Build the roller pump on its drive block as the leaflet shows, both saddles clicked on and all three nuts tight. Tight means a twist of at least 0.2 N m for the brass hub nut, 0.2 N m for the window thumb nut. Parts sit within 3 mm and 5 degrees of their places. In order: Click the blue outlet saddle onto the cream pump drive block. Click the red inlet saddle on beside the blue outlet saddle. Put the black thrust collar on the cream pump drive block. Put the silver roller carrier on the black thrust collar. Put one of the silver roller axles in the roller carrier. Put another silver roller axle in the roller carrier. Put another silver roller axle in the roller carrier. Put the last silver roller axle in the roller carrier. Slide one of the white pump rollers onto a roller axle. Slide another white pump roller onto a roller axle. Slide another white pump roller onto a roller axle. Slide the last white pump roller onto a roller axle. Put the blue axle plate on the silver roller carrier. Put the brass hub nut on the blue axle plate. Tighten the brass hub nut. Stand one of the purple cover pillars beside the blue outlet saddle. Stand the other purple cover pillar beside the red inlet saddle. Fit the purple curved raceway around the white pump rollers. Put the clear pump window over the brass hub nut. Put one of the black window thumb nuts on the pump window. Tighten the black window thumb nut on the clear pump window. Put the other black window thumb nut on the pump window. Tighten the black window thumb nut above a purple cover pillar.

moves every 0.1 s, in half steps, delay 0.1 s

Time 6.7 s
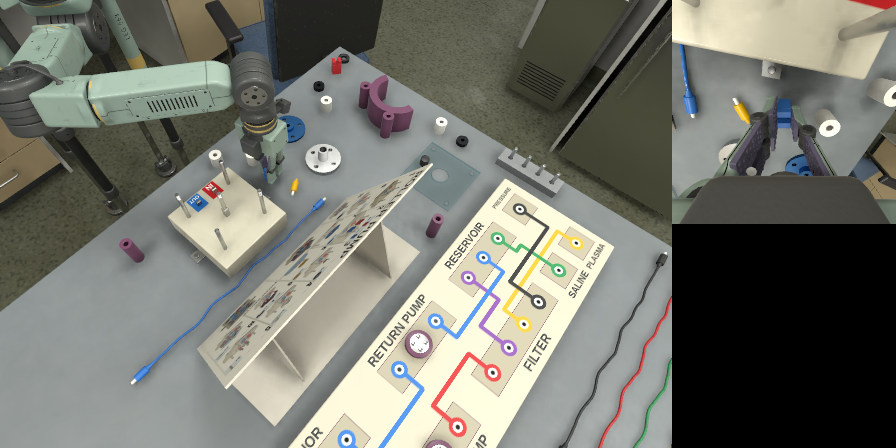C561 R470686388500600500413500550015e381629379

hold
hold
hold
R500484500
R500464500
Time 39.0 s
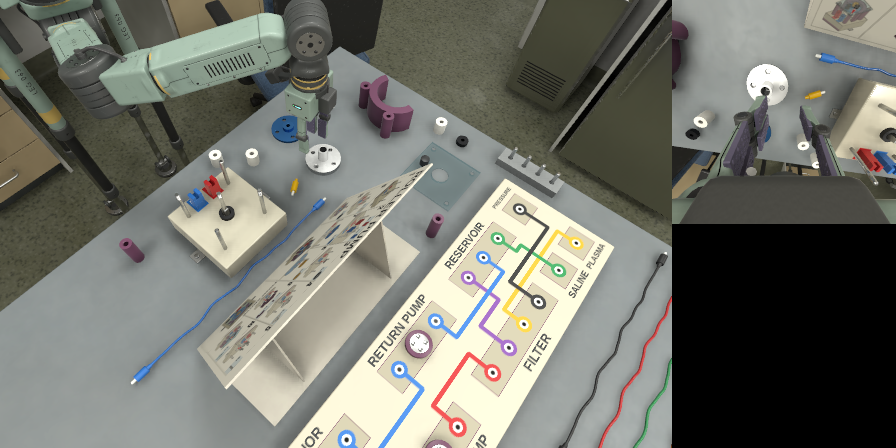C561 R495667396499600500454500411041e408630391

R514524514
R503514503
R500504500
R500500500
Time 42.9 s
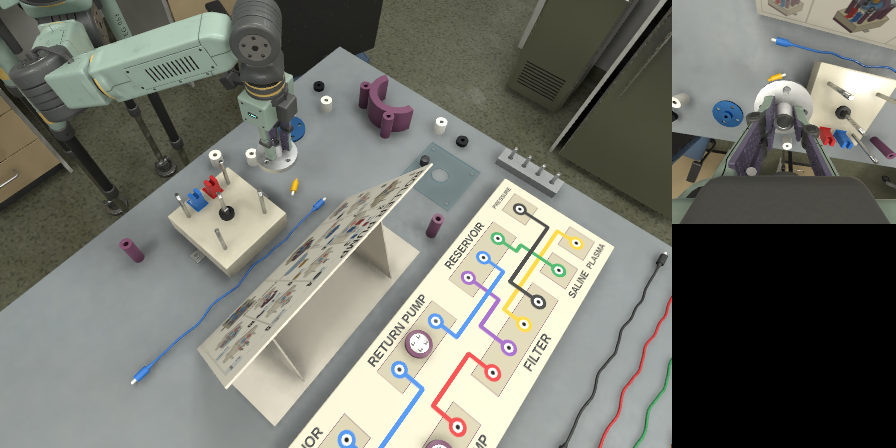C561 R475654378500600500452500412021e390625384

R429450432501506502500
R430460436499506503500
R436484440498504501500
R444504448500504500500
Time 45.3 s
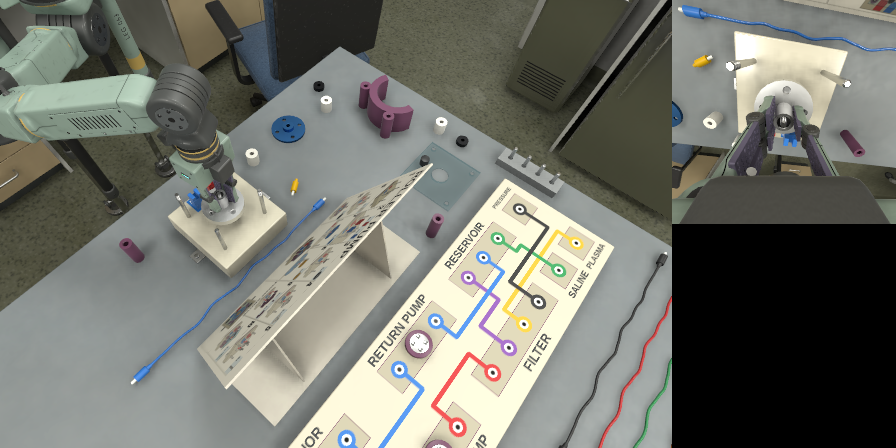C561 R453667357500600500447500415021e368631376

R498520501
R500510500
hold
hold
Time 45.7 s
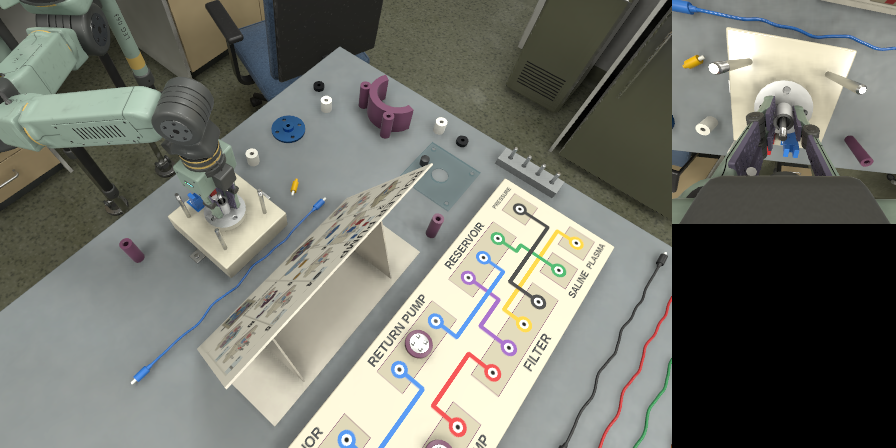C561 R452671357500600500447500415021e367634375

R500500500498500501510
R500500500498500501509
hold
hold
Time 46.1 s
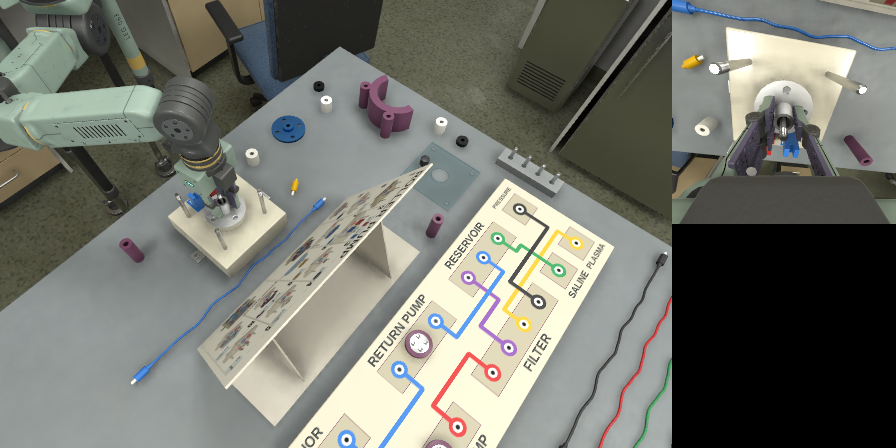C561 R453671357500600499447499415025e367634375

hold
hold
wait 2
R500480500
R501456502
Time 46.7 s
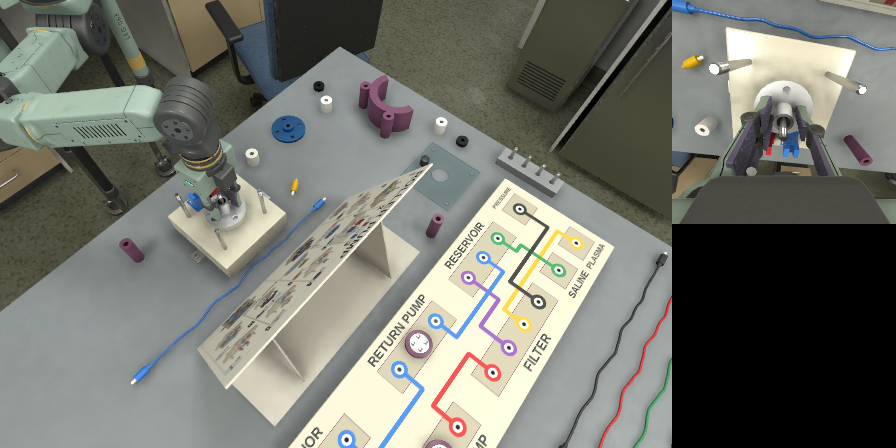C561 R452671357500600499447499415031e367634375

R504424505
R513404510
R535408527500498500500
R560430545500496500492
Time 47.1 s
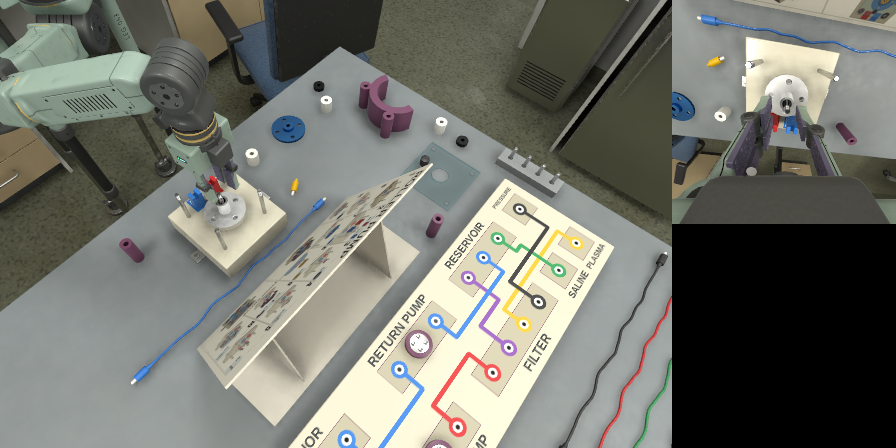C561 R454654358500600500447500415031e371626378

R578464559500494500500
R588488567500494500500
R588510567500494500500
R589516569500492500500
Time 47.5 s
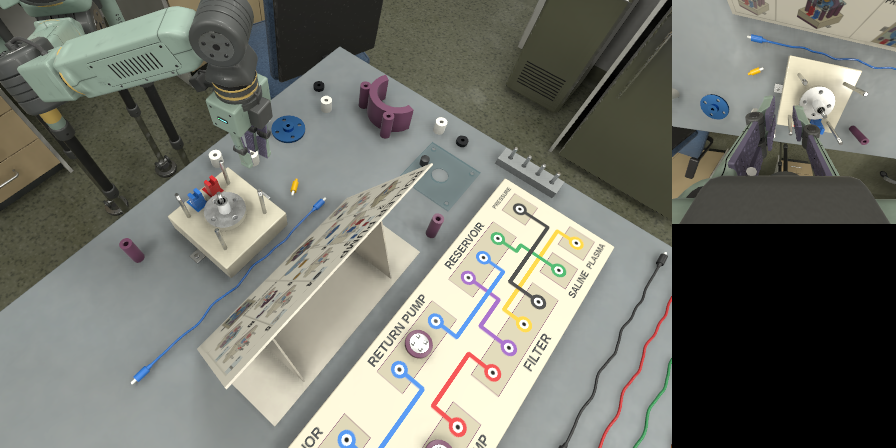C561 R469647369500600500450500413022e387621384

R584520563500494500500
R576518557500494500500
R554512541
R535506527499498498500
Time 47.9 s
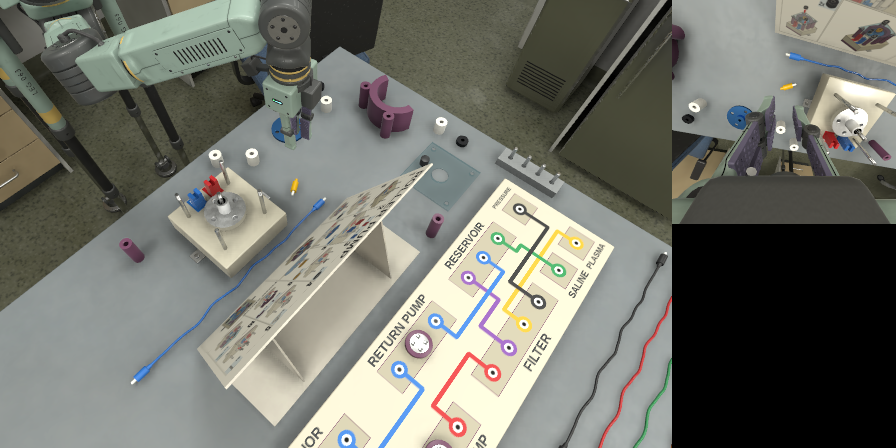C561 R488651384499600500455500411023e403623391

R515502511
hold
hold
hold
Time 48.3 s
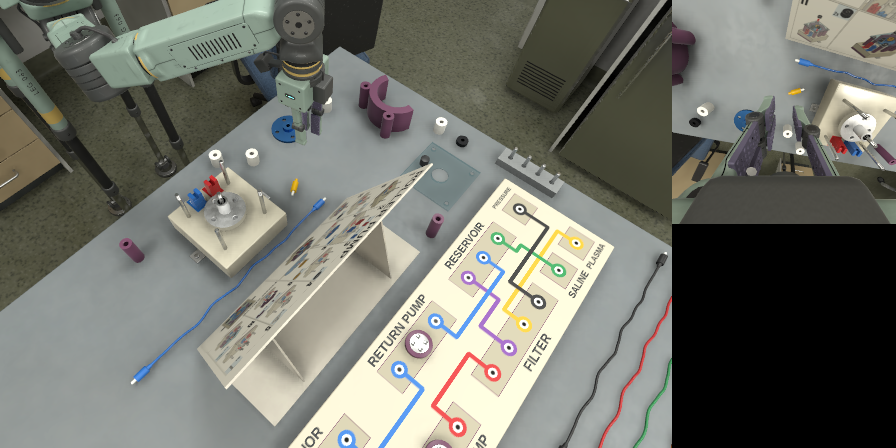C561 R491652386500600500455500410023e407623394

hold
B502501500
B509505500
B519512500
B529518499
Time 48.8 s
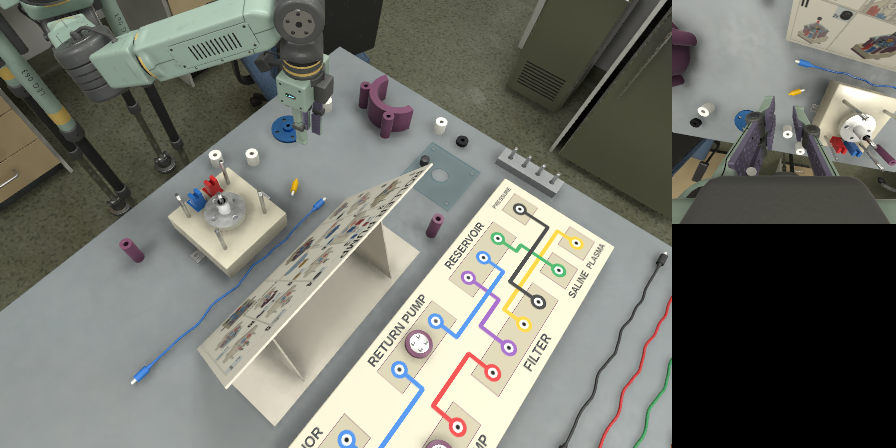C561 R492651386500600500455500410023e409623393

B538524499
B545528500
B550532500
B554534499
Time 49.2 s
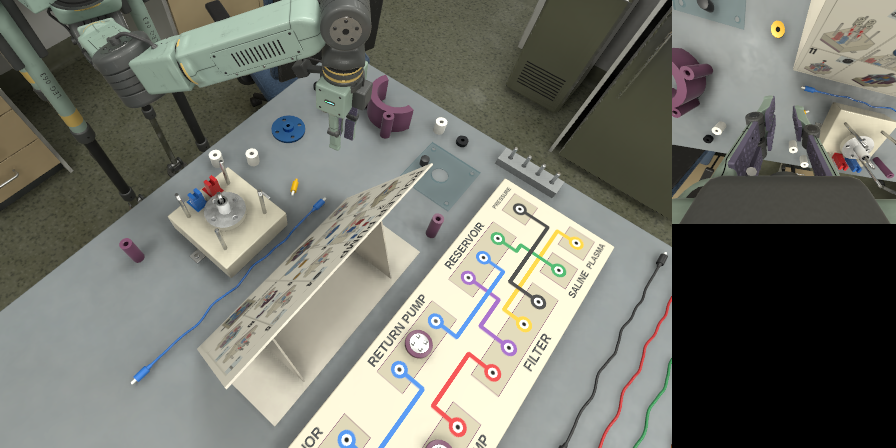C561 R510652383500600500455500411023e426623390

B556535499
B557535499
B555534499
B550532499
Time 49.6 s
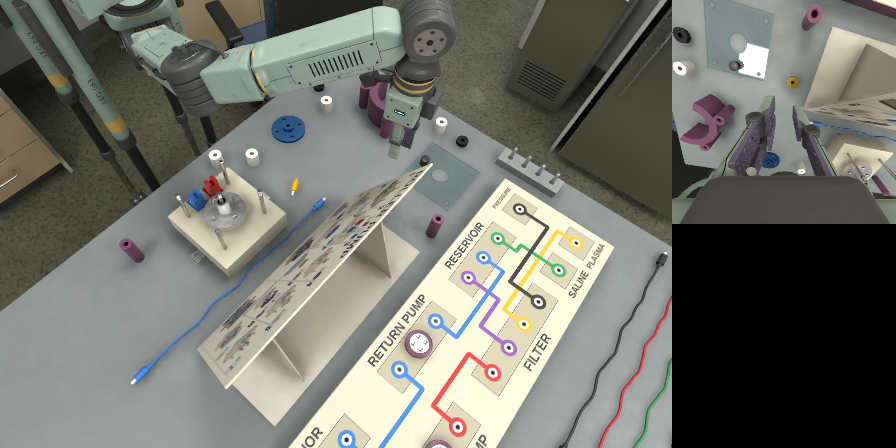C561 R537652379500600500455500411023e454623386

B544528500
B538524500
B529518500
B520513500
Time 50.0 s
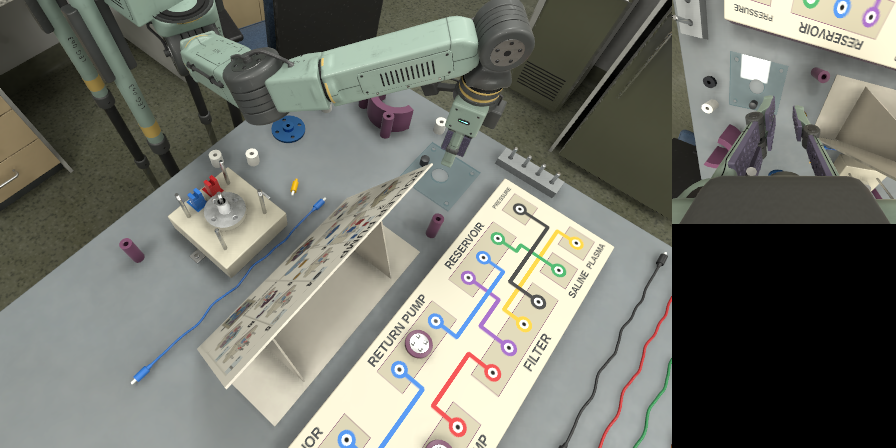C561 R560652375500600500455500411023e476623383

B510506500
hold
hold
hold
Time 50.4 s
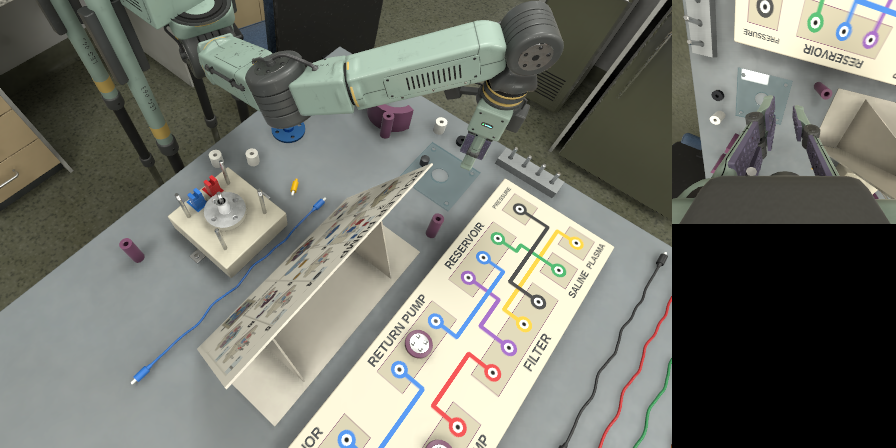C561 R567652374500600500455500411023e483623382

hold
hold
hold
R513504510499498498500
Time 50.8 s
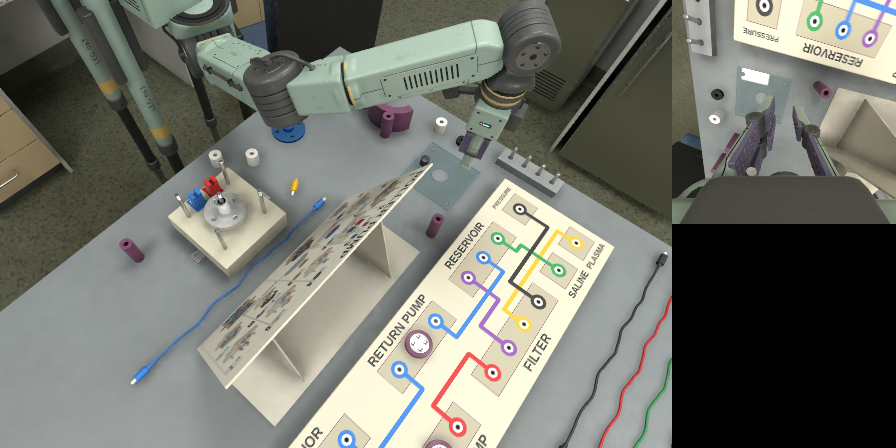C561 R566652374500600500455500411023e482623382

R531512522498498496500
R554520541498496494500
R572526553497494493500
R580530562496492491500
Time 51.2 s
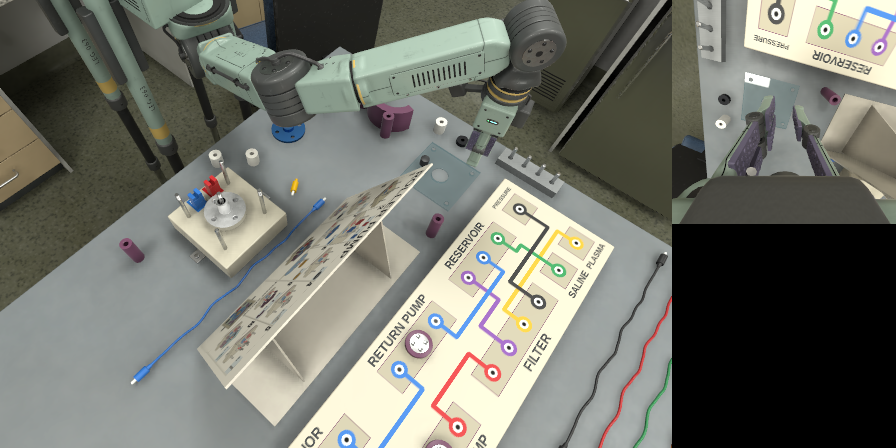C561 R572654379502600499456500410023e486624384

R582532561495492489500
R582532561495492489500
R580530558496494491500
R577532555496494491500
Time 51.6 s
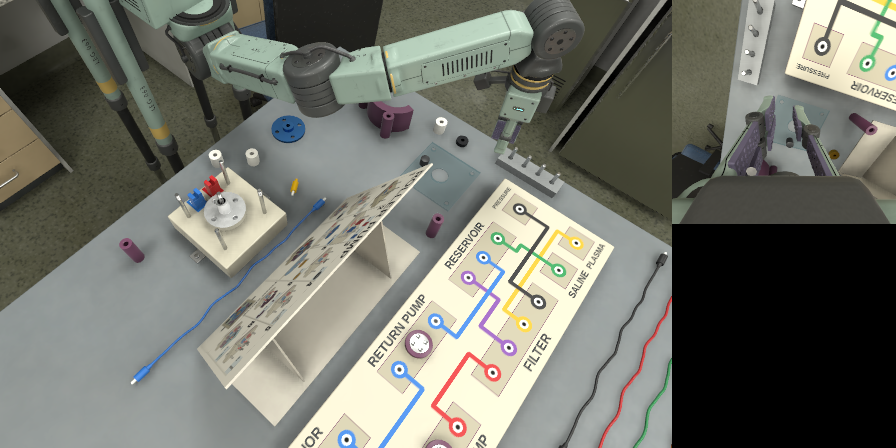C561 R589660392509600497462500408023e498628393

R566532549496494491500
R543528530497496493500
R523522514
R510514502
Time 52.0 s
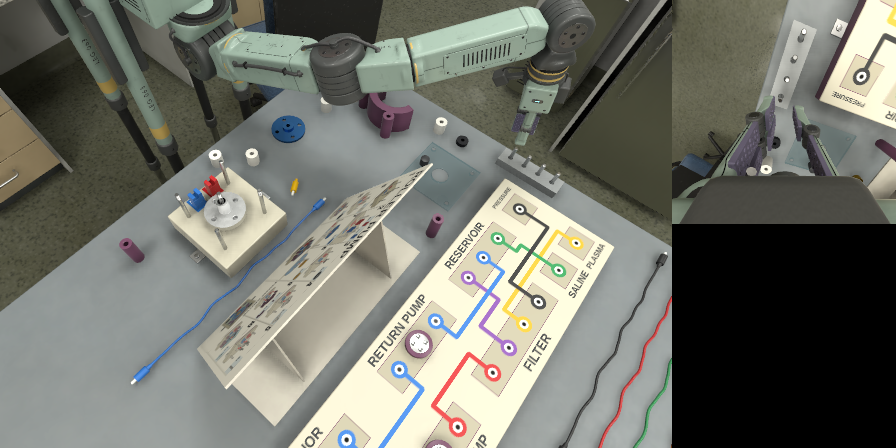C561 R603667402514599495465500406023e507631403

hold
hold
hold
hold
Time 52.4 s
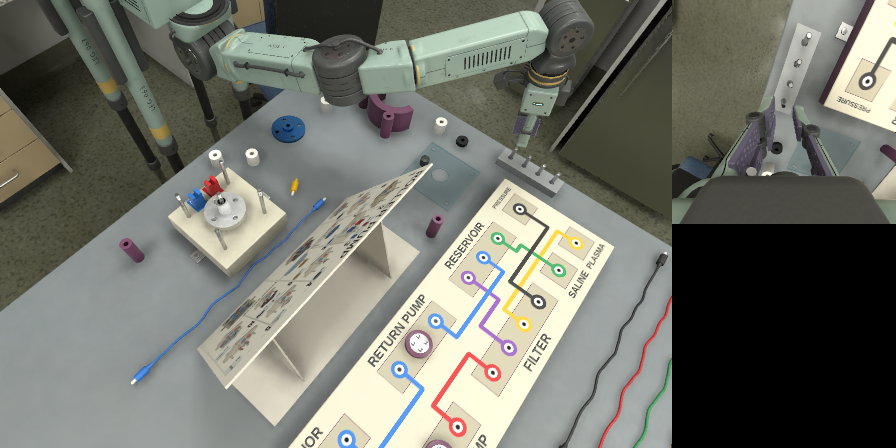C561 R604669402515599494465500406023e508632404

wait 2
R503514501
R504530500
R506546498
R507552497
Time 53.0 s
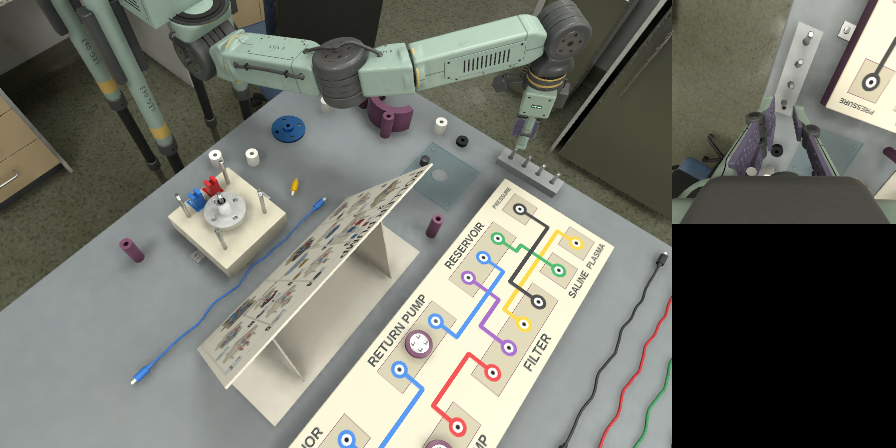C561 R604672402515599494465500406023e508634403

R508544499
R506528500
R502514499
hold
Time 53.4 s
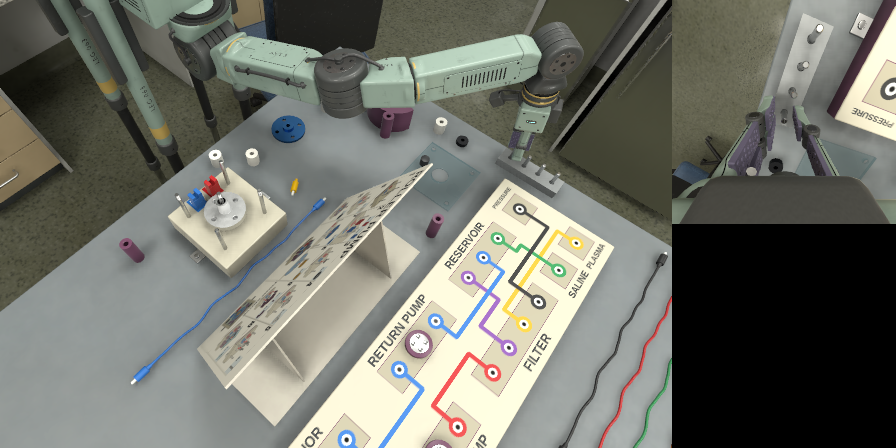C561 R606681402515599495465500406023e508638401

hold
R500498500500498500477
hold
R500500500500500500500
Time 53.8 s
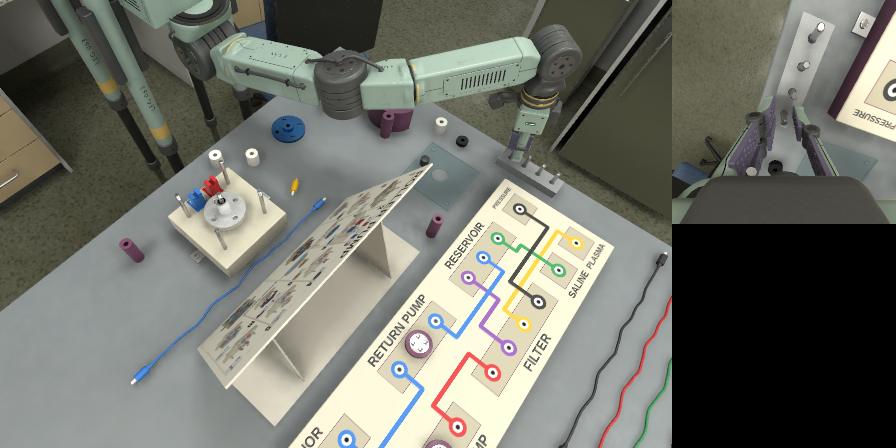C561 R606681401515599495466500406022e508638401

hold
hold
hold
hold
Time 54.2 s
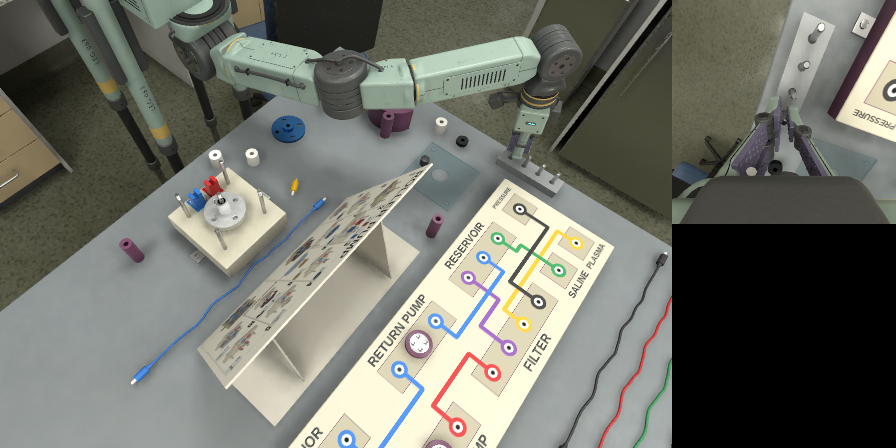C561 R606681401515599495466500406007e508638401

hold
hold
hold
R500480500
R497458499
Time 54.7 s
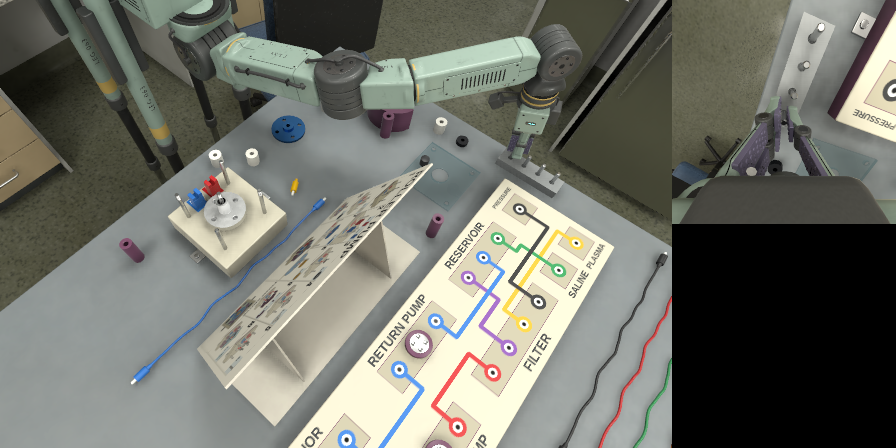C561 R606681401515599495466500406007e508638401

R490430498
R475418493500504500500
R445432482500508500500
R412460469500510500500
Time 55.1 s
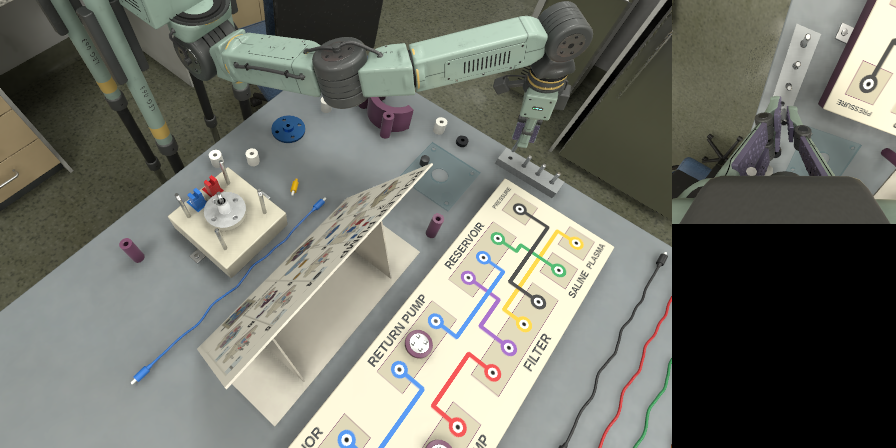C561 R604668401515599494465500406007e507632403

R396480463501512502500
R394484464503512503500
R394484464502512504500
R391484463501512502500
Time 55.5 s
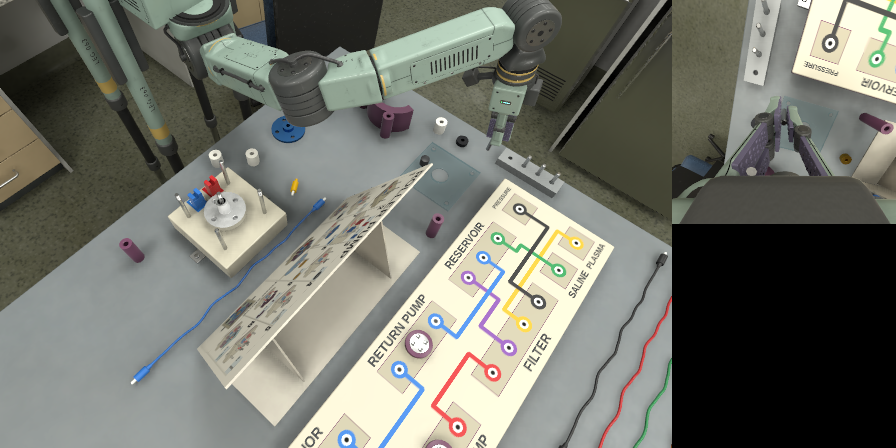C561 R584662394515599493457500409007e489627385

R391484463501512502500
R395484466503512503500
R397484465503512503500
R394484464501514502500
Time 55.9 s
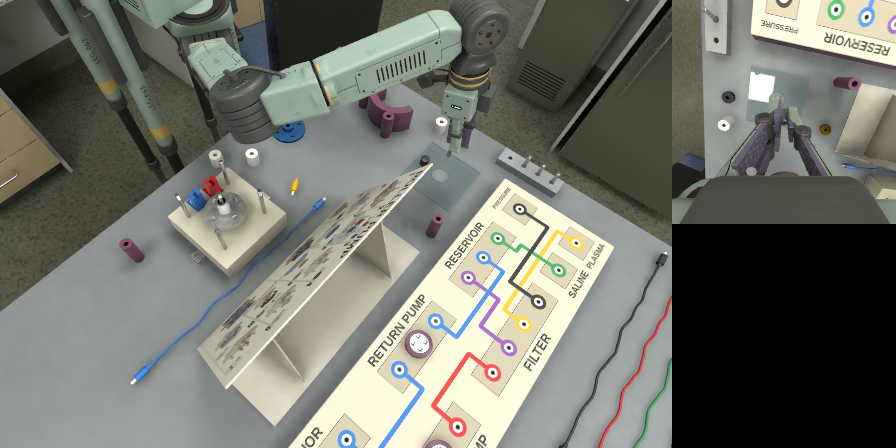C561 R561658386514599492450500413007e468624373

R391484463501514502500
R395484466501512502500
R394484464501512502500
R391484463501512502500
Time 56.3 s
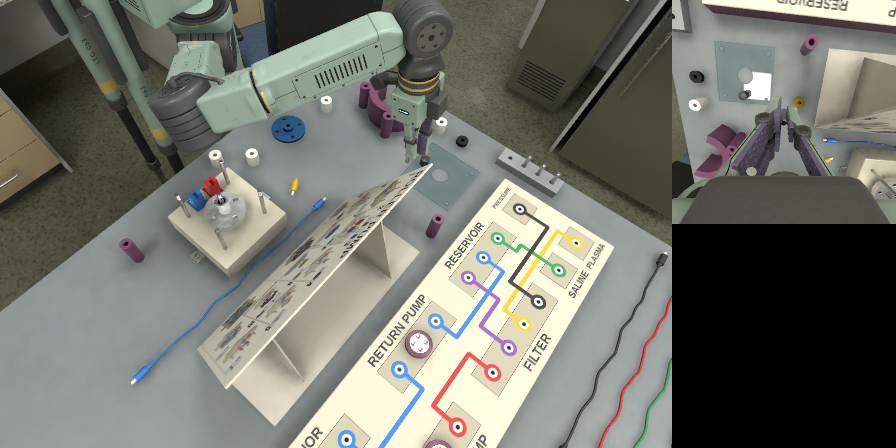C561 R539654379513599491442500419007e447623368

R391484463501512502500
R393484462501514502500
R394482464501514502500
R394482464501512502500
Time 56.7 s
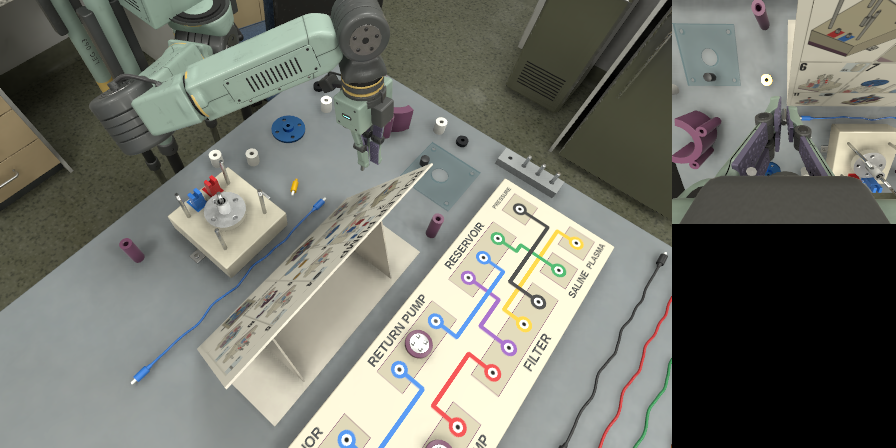C561 R516651371512599489435500424007e426624367

R394484464501512502500e406508519
R391484463503512501500e399488538
R391482463501512502500e400486546
R392482464500512500500e411502541
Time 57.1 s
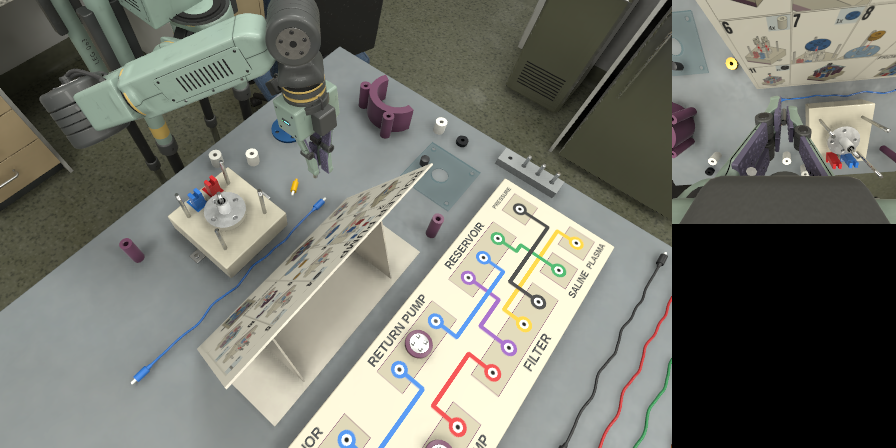C561 R494647364511599489428500430007e405624372

R397484465500512500500e422512537
R396488463501514502500e420494553
R399502466501512502500e425498555
R409524468500512500500e431522543
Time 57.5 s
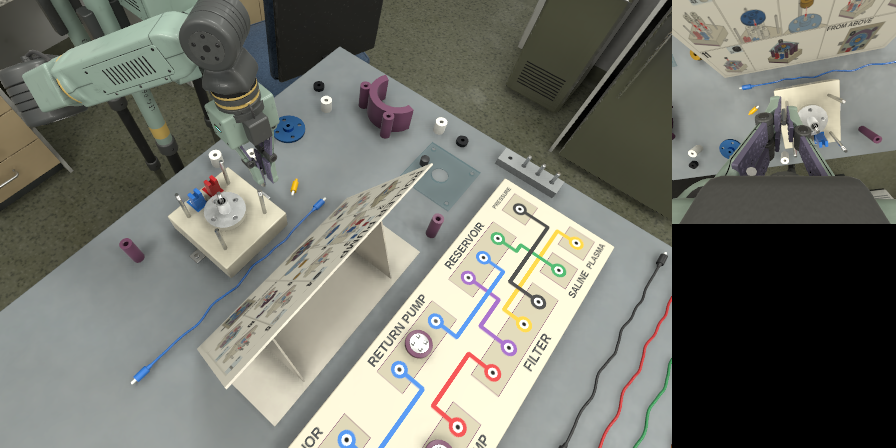C561 R475644357511599488423500436007e387624381

R443556478e445526534
R479574491e464512528
R496564500499500503500e478510515
R500542500e489512505
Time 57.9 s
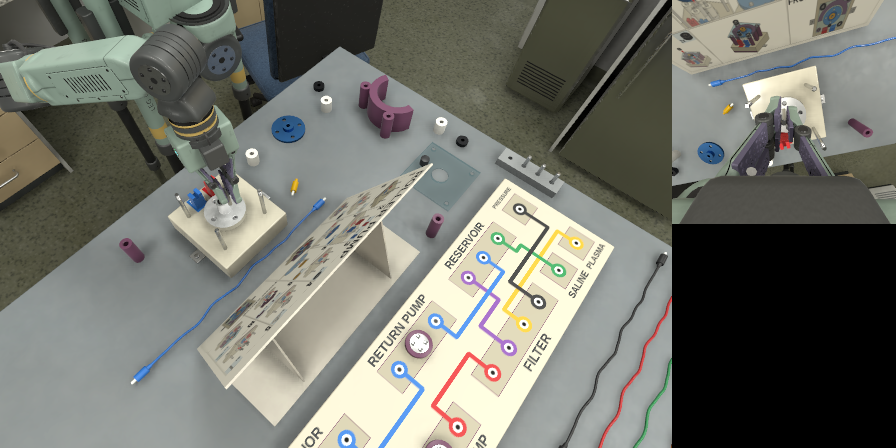C561 R459654352510599488419501441007e375628390

R500520500
hold
hold
hold
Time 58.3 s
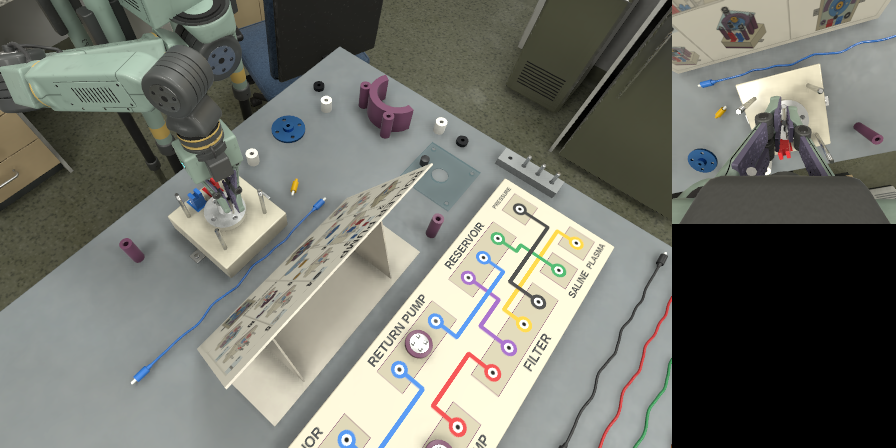C561 R459660352509599487419500441007e374630390

hold
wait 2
R500512500
R500524500
R500526500
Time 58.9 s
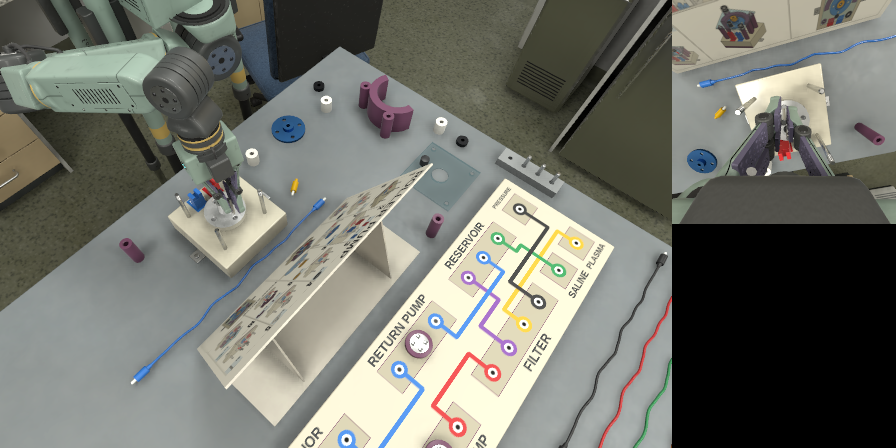C561 R459661352509599487419500441007e374630390

R500524500
R500520500
R500518500
hold
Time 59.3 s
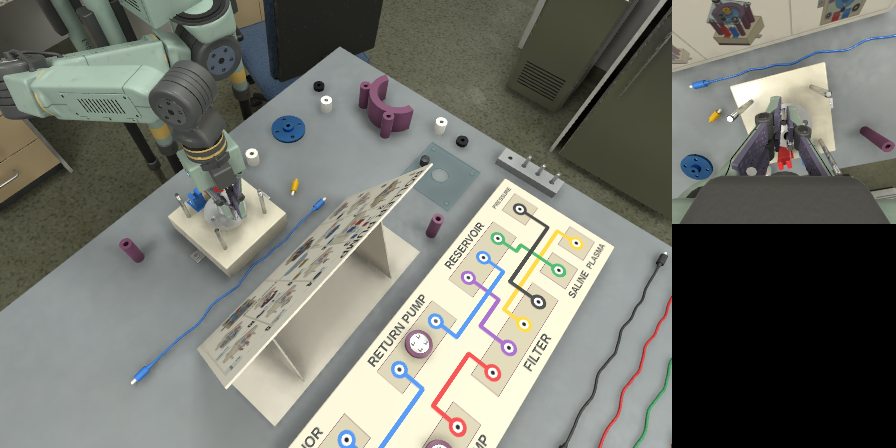C561 R459666352509599487419500441007e373633390

hold
R500500500
hold
R500500500500500500510
R500500500500500500508
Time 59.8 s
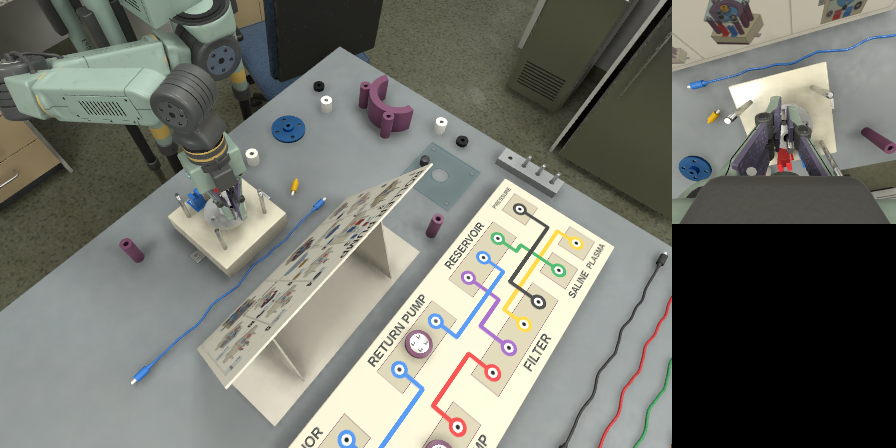C561 R459667352509599487419500441007e373633390

hold
hold
hold
hold
R500482500
